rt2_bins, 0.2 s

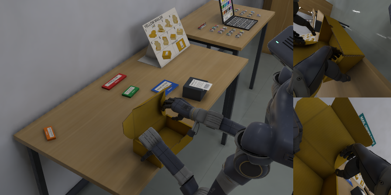R 528 -87 131, 66 -25 -71, 74 10 66, 47, tips 15 16 124, 21 77 126, 4 78 125, -12 78 121, -27 80 109. L 518 94 23, 44 3 -90, 12 99 9, 80, tips 14 -2 126, 20 -100 125, 4 -94 125, -13 -92 121, -28 -93 107. Base. Camera -26 977 1040, 44 -70 -57, -84 -54 1

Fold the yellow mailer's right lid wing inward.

0 136 131 128 113 124 106 128 128 128 128 128 129 128 128 128 128 128 128 128 128 128 128 128 128 128 128 128 128 83 128 128 128 128 128 128 128 128 128 128 128 128 128 128 128 128 128 128
